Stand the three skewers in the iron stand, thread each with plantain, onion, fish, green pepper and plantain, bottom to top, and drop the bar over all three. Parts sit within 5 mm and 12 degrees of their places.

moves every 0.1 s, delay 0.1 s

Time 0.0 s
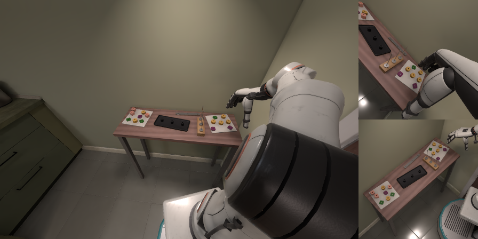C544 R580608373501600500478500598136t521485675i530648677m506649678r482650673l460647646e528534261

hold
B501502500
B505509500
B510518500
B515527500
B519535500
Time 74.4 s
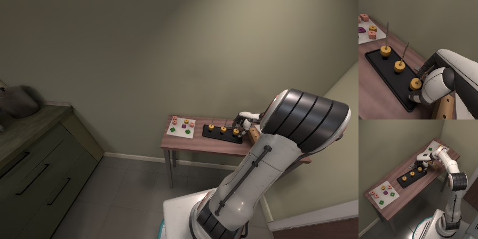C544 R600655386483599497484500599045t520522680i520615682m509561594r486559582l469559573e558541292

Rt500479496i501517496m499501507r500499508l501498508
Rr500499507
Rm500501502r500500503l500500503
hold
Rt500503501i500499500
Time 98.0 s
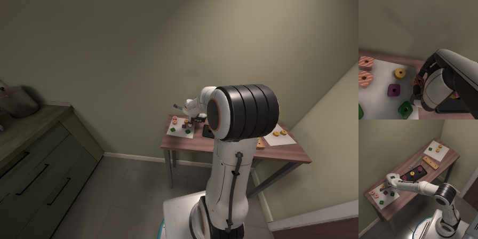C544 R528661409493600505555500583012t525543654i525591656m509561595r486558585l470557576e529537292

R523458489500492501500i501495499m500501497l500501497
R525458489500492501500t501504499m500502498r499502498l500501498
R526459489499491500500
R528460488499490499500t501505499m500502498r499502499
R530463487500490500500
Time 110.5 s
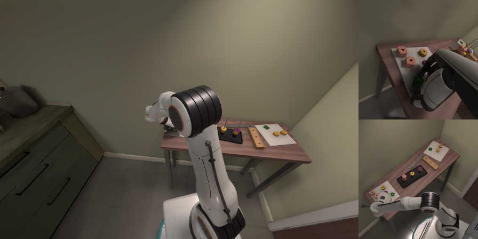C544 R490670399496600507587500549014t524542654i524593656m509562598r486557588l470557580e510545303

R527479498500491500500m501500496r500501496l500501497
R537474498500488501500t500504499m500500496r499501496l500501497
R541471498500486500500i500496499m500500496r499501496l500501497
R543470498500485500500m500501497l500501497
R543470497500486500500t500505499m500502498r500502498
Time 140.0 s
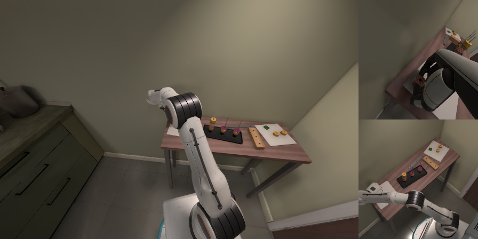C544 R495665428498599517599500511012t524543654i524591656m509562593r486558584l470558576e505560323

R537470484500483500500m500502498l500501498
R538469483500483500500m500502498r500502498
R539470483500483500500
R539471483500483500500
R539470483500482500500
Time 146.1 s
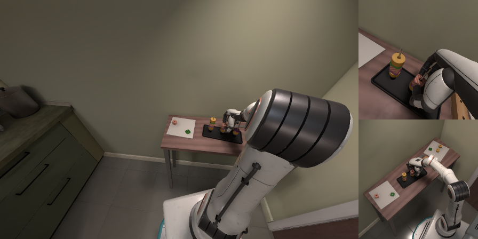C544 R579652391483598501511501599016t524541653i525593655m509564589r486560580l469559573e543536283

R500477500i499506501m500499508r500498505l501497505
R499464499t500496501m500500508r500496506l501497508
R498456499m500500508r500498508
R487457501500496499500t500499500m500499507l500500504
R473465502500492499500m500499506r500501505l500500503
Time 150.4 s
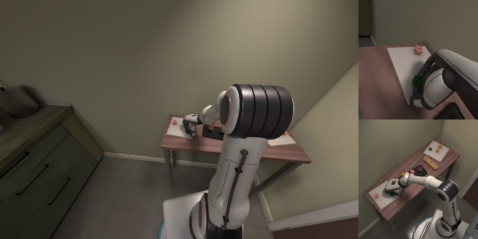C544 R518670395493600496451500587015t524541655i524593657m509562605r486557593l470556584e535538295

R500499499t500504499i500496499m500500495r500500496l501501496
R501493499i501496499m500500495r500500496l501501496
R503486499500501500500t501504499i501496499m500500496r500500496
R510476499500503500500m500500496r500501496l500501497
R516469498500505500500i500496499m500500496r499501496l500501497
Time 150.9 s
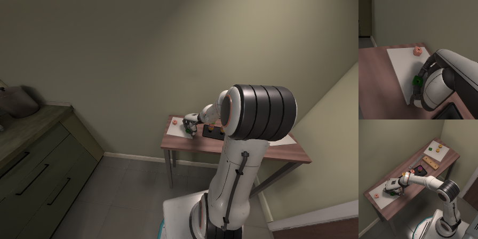C544 R518668395493600496452500588013t524542654i525592656m509562597r486557587l470557578e535537292

R522462498500507500500t500504499m500500496r499501496l500501497
R527459498500509500500m500500496r499501496l500501497
R530458497499510500500m500501497l500501497
R532458497499511499500t500505499m500502498r500502498
R534460497499511499500
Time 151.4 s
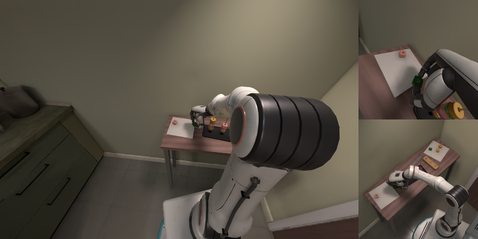C544 R530648394492600498465499594013t524543654i524592656m509562591r486559581l469559573e535534278

R536463497499512500500
R540466497500513500500i501495499m500501499r500502499
R542471497499514499500
R545477497499515499500
R548484497499516499500
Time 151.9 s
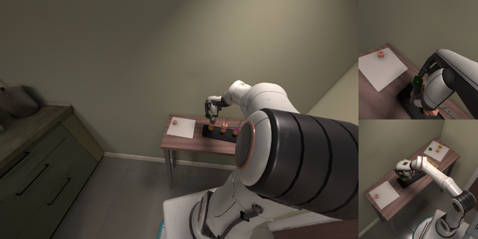C544 R551629393491600500488499599014t524543655i525592656m509564589r486561579l469559572e533533268

R550492496499517499500
R549499496500516499500
R540504497500513499500
R531505498500510499500
R516504498499506499500
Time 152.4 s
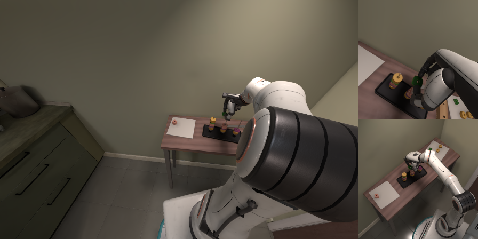C544 R575625391491600502517500599014t524543655i525592656m509564589r486562579l469559572e534533269

R505502499
R500500500500500498500
hold
hold
R500503499498501501500
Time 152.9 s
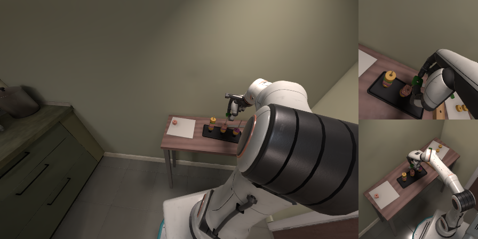C544 R580626391492600502522500598014t524543655i525592656m509564589r486562579l469559572e535533270

R500507499495502501500
R500509499496501501500
R500509499
R500509499
R500510500
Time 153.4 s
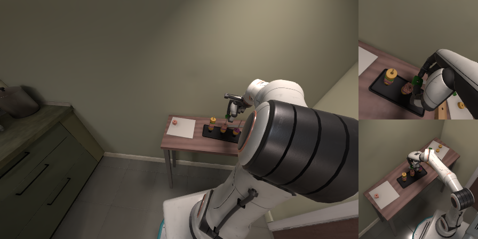C544 R579630391491600497523505597014t524543655i525592656m509564589r486562579l469559572e536534272

R500518500
R499528499
R499533499
R500532499
R500524499
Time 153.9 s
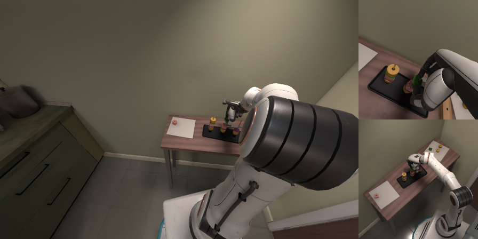C543 R580640391491600497523505597013t524543654i525591655m509564589r486562579l469559572e538534276

R499515498
R499507499
hold
hold
hold
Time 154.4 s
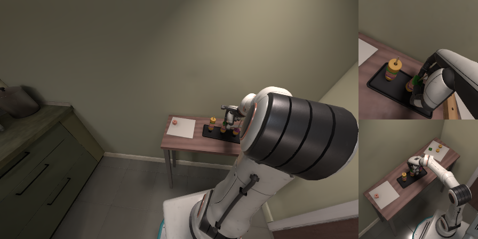C544 R580646391491600497523505597013t524543654i525591656m509564589r486562579l469559572e539534278

R499501499t501503499i500498500
Rt500500499i500499500
Rt500499500i500501500
R500500499t500498500i500502500
Rt500498500i500502500
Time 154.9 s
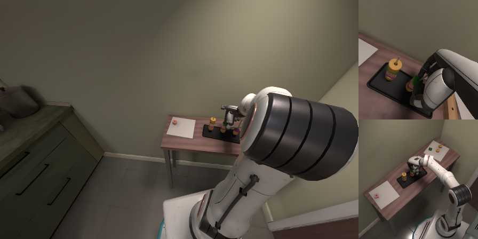C544 R580646391491600497523505597015t524542654i525592656m509564589r486562579l469559572e539534278

R500498499t500497500i500503500
R500488500t499495500i499505500m500498506r500497504l501498504
R499476500i499505500m500497510r500498504l500498505
R495464501i499502500m500498511r500497509l501498508
R489460502500501500500m500500509r500499506l501499506
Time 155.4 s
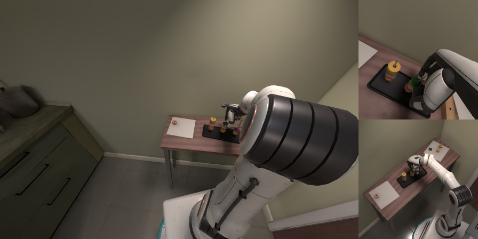C544 R580641391491600497523505597022t523536654i524598656m509562595r486559583l469557575e538534276

R474466508500503500500t500499501l500500504
R459479512500505500500m499500503r500500503l500500502
R451490515500505500500m499500502l500500503
R449498515501505500500i500500501r500500503
R449506514501506500500m500500501r500500503
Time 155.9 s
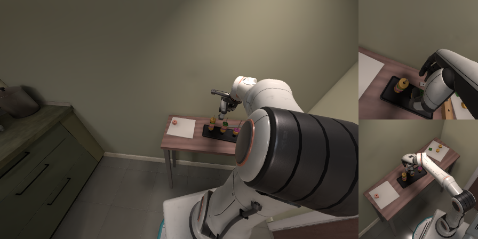C544 R564627396491600498529504596024t523535655i524598656m508562605r486558591l469556583e534533269

R451511514501506500500r500499502l501499501
R452516514501505500500
R453521513501505501500
R455523513501505501500
R456525513501505501500
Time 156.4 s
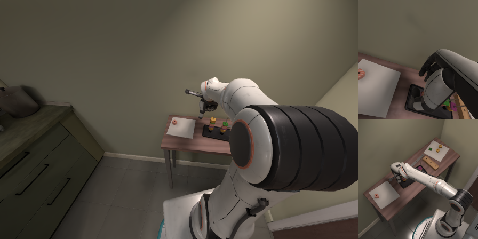C544 R537634404492600501539503592024t523535655i524598657m508562605r486557594l470555585e533534273

R457526512502505500500
R458527512502505500500
R458528512501505501500
R459528512501505501500
R459528511501505500500
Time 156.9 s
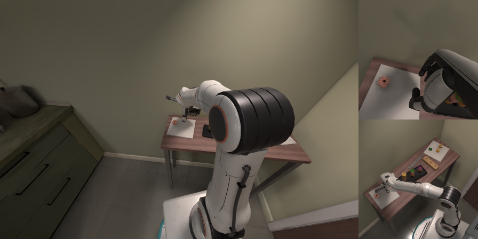C544 R513648411493600503548501588024t523535655i524598657m508562605r486557594l470555585e528536288

R460527511501504500500
R467522509501503501500
R475516507501503501500
R487508503
hold
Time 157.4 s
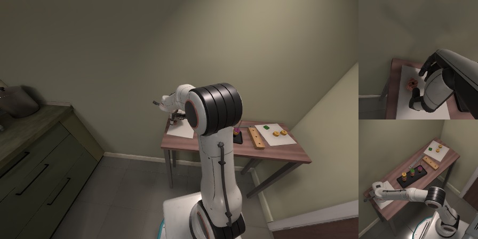C544 R494662417493600504554500584024t523535655i524598657m508562605r486557594l470555585e518542302

hold
hold
hold
hold
R501507499500501500500
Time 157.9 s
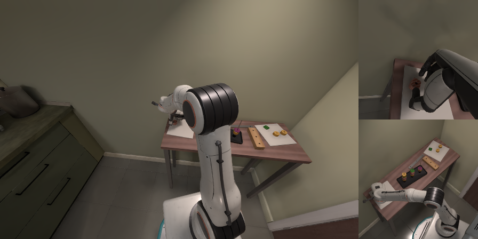C544 R493662417493600504554500584024t523535655i524598657m508562605r486557594l470555585e517543303

R501514499500502500500
R500516499
R500510499
R501505499
hold
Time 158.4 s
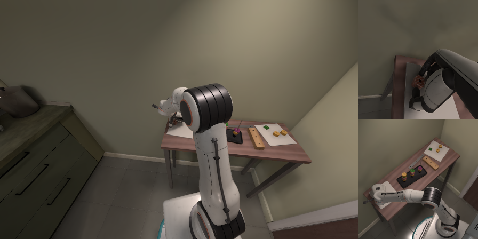C544 R493669417493600504556500583024t523535655i524598657m508562605r486557594l470555585e516545306

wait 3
Rt501504500i500497500
Rt501509500i501491500
Rt500502499i500499499
Rt500502499i500498499m500500498r500500499l500500498
Rt501503498i501496498m500499495r500500496l501500496
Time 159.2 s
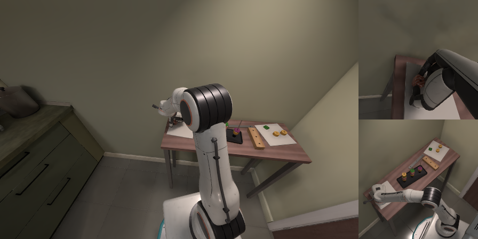C544 R493669417493600504556500583015t524541655i524593657m509562605r486557594l470555585e516545306

Rt501505499r500500496l501501496
Rm500500495r500500496l501501496
Rt500504499i500496499m501500495r500500496l501501496
R501498499m501500496r500500496
R502493499m500500496r499501496l500501497
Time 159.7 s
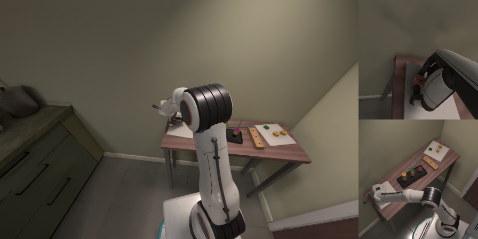C544 R493669417493600504556500583012t525543654i525591656m509561598r486557588l470556579e516545306

R505485498t500504499i501495499m500500496r499501496l500501497
R516477494501498500500m500500496r500501496l500501497
R527471491500497500500m500501497r500501497l500501497
R535466490500497500500
R539464489500496500500t501505498m500502498r499502498l500501498
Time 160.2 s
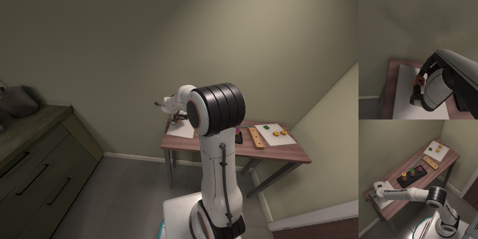C544 R501658414493600505553500584012t524543654i525590656m509562591r486558581l469558573e523539296

R541465487500496500500
R542465487499496500500
R542467487499496500500t500504499m500501499r500502499
R545469487500496500500
R546472486500496500500
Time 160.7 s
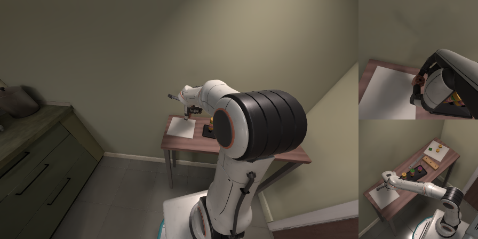C544 R521642409492600504547500588012t525543654i525590656m509564589r486560580l469559572e530535281

R546474486499496499500
R547477486499495499500
R549479486500495499500
R550483485500495499500
R550485485499495499500
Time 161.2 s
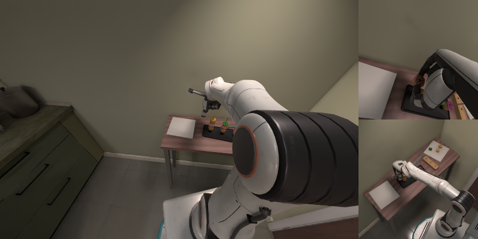C544 R547628401492600504540500592012t524543654i525590656m509564589r486561579l469559572e533533268

R551489485499495499500
R553492484500495499500
R552496484500495500500
R552499484500494499500
R552502484499494499500
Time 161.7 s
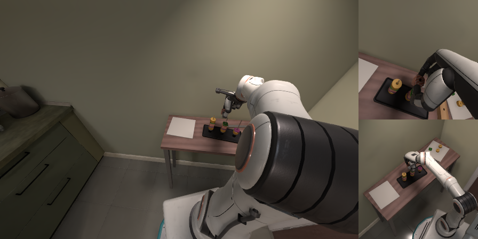C544 R575623393491600503531500595012t524543654i525590656m509564589r486561579l469559572e533533267

R550504485499495499500
R543504487500496499500
R531504490500497499500
R516502494
hold
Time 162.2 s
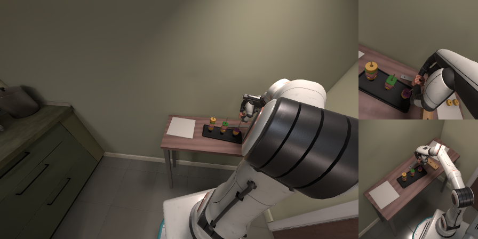C544 R599625386491600502522500598012t524543654i525590656m509564589r486561579l469559572e539534274

hold
R499499500
R500500500
R500504499
R499508499
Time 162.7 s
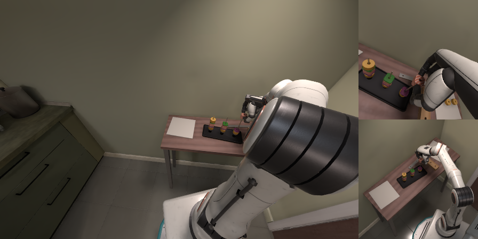C544 R600625386492600502522500598012t524543654i525590656m509564589r486561579l469559572e539534274

R499509499
R499509499
R499509499
R500509500
R500506500
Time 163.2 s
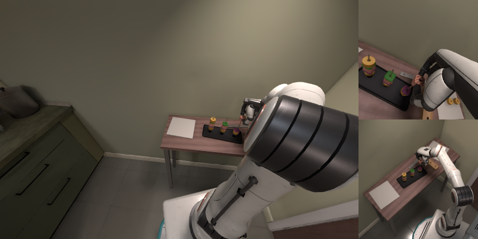C544 R600630385492600502522500597012t524543654i525590656m509564589r486561579l469559572e540534275

hold
hold
R499514499
R499527499
R499535499
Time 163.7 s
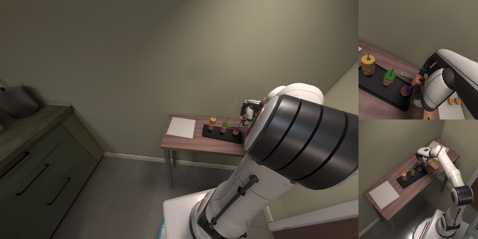C543 R600633386492600502522500598012t524544654i525590656m509564589r486561579l469559572e541534276

R500535500
R500535499
R499532499
R499524499500500500500
R499514499
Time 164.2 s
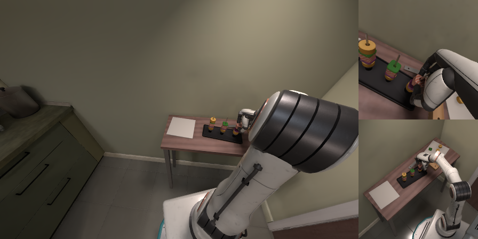C544 R600649386492600502522500598012t524544653i525590656m509564589r486561579l469559572e545536282

hold
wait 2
Rt500502500i500498499
R500501500t500500499i500499500
Rt500499500i500501500
Rt500499500i500502500
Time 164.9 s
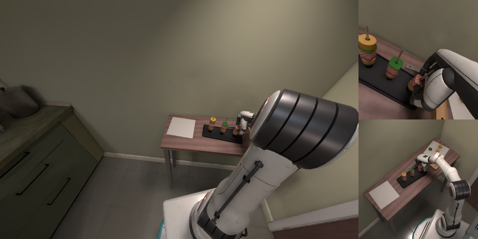C544 R600652386492600502522500598013t524543654i525590656m509564589r486561579l469559572e546536283

R499500499t500498500i500503500
R500498499t500497500i500503500
R504488501500502500500t499492501i499507500m500498506r500498505l501498505
R510478503500504500500m500497510l500498504
R523474506500509500500t500496501i499504501m500498511r500496506l501498508
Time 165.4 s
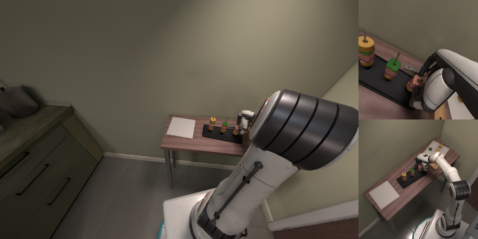C544 R601649386492600502524500597022t524536654i524597656m509562593r486559582l469558575e545536282

R537478510500515500500m500500509r500498507l501499505
R544489512500517500500m500501506r500499506
R546499513500519500500r500501505l500500502
R546508513500519499500r500500503l500500502
R546512513500519498500r500500503l500500502
